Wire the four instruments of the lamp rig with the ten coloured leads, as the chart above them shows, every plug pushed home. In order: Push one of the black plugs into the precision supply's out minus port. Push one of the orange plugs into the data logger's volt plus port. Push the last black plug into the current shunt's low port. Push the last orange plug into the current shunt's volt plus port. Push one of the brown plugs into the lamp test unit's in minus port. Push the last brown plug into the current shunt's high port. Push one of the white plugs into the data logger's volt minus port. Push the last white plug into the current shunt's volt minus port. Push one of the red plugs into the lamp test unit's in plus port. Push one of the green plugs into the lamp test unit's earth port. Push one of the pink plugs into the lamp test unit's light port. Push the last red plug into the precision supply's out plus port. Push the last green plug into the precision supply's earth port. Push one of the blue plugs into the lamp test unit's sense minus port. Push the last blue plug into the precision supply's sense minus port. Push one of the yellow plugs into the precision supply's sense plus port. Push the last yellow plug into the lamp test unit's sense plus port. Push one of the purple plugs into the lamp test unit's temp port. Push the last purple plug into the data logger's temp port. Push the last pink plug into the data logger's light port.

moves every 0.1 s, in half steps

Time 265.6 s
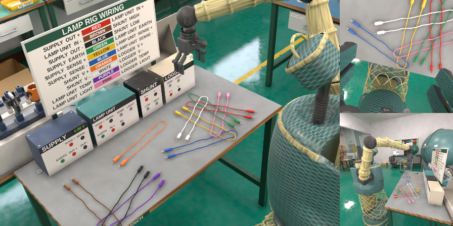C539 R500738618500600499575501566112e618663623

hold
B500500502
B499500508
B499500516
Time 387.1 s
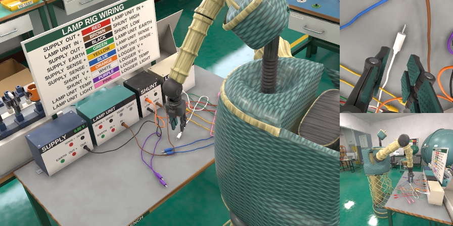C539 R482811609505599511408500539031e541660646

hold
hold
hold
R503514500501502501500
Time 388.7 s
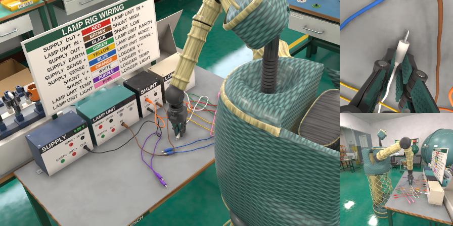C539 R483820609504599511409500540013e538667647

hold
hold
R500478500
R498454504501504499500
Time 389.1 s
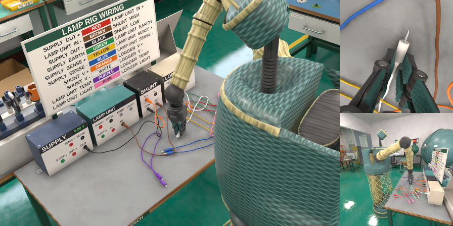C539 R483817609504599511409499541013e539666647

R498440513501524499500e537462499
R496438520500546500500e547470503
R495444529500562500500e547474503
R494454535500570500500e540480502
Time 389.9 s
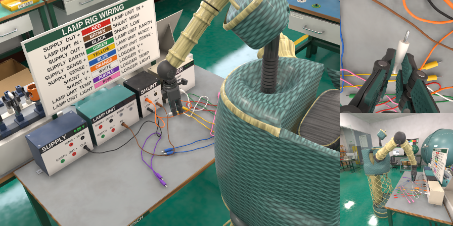C539 R481797622511599503478500598013e554656648

R487478539500574500500e518494502
R487482539500574500500e515496502
R489488538500574500500e511498500
R486492540501574501500e507498499
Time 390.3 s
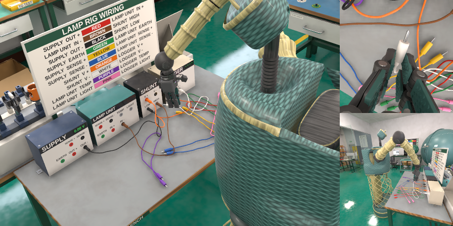C539 R478794631511599496533500594013e558655648

R483498543501572501500e500502500
R478504544500568500500e494506503
R473510544500552500500e487512504
R470514541501532501500e481516503
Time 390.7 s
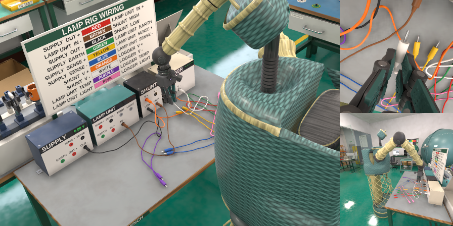C539 R473795641508599491571500571013e557656648

R473512533501514501500e481516503
R479508522e486512502
R490504509e493508501
hold
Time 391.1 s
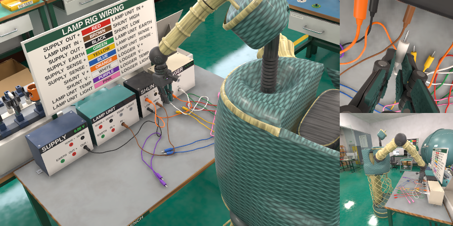C539 R469797645508599491573500568013e554659649

hold
hold
R490500509500502500500
R479500519499502499500
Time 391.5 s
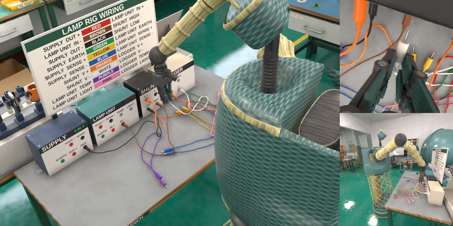C539 R468797646507599491574500568013e553660649

R476500522
R481500518
R485498514
R485496514
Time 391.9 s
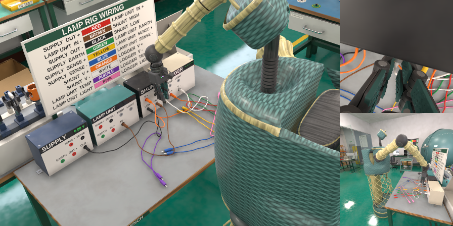C539 R464797650508599490574500568013e550662649

R484498515
R482500516e491512502
R484500518e494512503
R487500515e493508501
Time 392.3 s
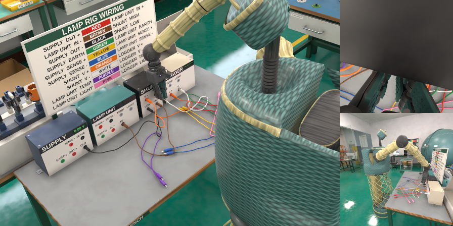C539 R462797653509599490573500568013e549664649

Re494502500
hold
R494498505
R496498504
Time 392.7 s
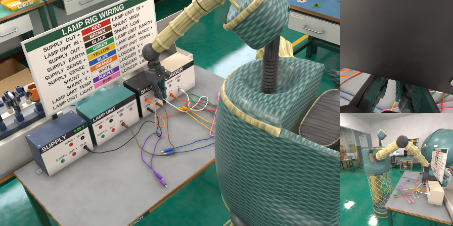C539 R461797653509599490574500568013e548664650

hold
hold
R497498500
R500498497
hold
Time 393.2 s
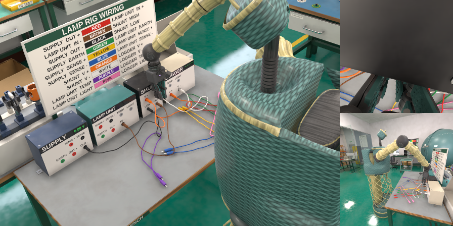C539 R461797653508599490574500568013e548663649

hold
R500498497500500500511
hold
hold
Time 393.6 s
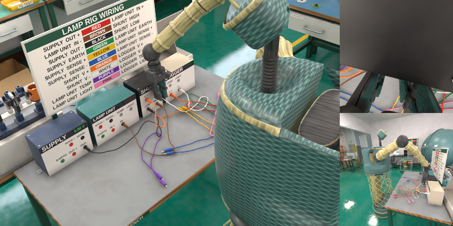C539 R462797653508599490574500568024e549663649

hold
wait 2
R509480498
R520462495501494501500e531476498
R537460493501472501500e548478502
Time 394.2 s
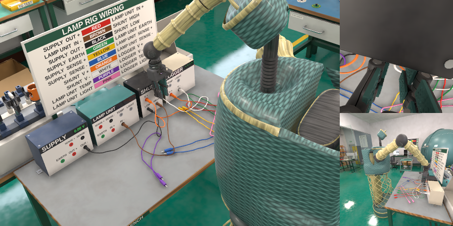C539 R463793652508599491572501569024e552660649

R551474494501448501506e555488507
R563492494501432501500e563496510
R572502493501426501500e572502513
R577508492501424501500e577508513
